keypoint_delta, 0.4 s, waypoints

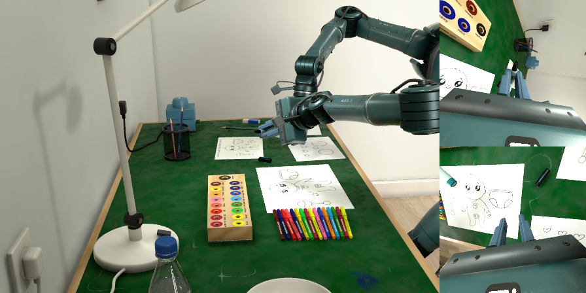R 203 514 1509, -16 95 -26, -31 21 93, 26. L 96 442 1374, -63 45 63, -7 -84 53, 10. Base. Camera 594, -1 33 94, 100 4 0

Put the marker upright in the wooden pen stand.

R444499495502515539549506543 L493517497468485469453456470
